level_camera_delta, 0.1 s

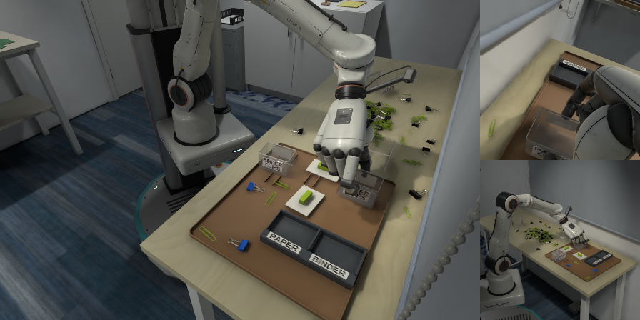R 261 464 487, 27 94 -20, -57 -1 -82, 35, tips 22 26 165, 24 100 156, 9 64 89, -14 61 79, -31 60 72. Camera 507, -2 62 79, 100 3 0

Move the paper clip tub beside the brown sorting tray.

R500499500500500500485t500504499i500497499m500500500r500500500l501500500
